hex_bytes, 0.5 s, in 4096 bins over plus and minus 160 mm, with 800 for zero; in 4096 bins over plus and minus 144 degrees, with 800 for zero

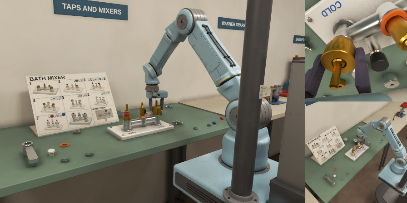R -1 290 1181, 0 100 0, -94 0 -33, 47. Base. Camera 397, 0 21 98, 100 -1 0

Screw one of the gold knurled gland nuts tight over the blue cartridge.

7087608048047FDB5D7AE800800800
